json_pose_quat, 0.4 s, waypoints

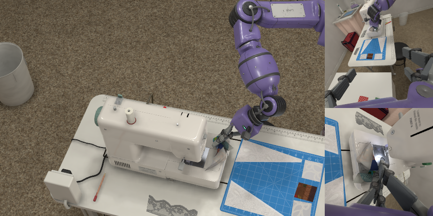R 586 -533 848, 27 -68 -68, -36 -73 58, 0. L 452 27 1012, 24 -76 -60, -97 -21 -11, 128. Camera 1544 -294 2432, -53 -24 -81, -29 95 -10
{"right": {"position": [0.586, -0.533, 0.848], "rotation": [0.347, 0.909, -0.123, 0.194], "gripper": 0.000}, "left": {"position": [0.452, 0.027, 1.012], "rotation": [0.238, 0.681, -0.581, 0.377], "gripper": 0.128}}

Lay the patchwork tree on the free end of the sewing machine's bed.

{"right": {"position": [0.576, -0.555, 0.839], "rotation": [0.344, 0.908, -0.126, 0.202]}, "left": {"position": [0.452, 0.028, 1.012]}}
